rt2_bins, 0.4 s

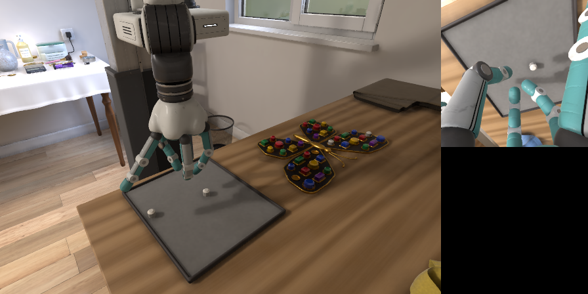R 541 -196 81, 0 1 -100, 95 31 0, 22, tips 0 -19 147, 111 -36 131, 11 15 147, -11 15 146, -111 -36 131. Camera 931 -385 385, -70 50 -52, 59 81 -2

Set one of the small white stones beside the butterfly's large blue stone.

0 132 73 128 128 128 128 220 128 128 128 128 128 128 128 128 128 128 128 128 128 128 128
